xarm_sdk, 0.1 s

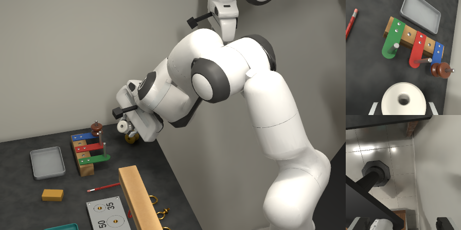R 551 -91 358, 1 2 -100, 71 -70 -1, 80. L 701 216 129, 48 29 -83, 86 -32 39, 39. Camera -302 1414 1153, 48 -70 -53, -82 -57 0
right.set_servo_cartesian([551.4, -91.1, 358.3, -179.7, -1.5, 45.5])
right.set_gripper_position(850)
left.set_servo_cartesian([701.0, 215.9, 129.3, 154.8, -24.0, 80.2])
left.set_gripper_position(415)

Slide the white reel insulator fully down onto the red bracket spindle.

right.set_servo_cartesian([551.4, -91.2, 358.3, -179.7, -1.5, 45.5])
left.set_servo_cartesian([700.9, 216.0, 129.3, 162.8, -30.5, 62.0])
left.set_gripper_position(2)
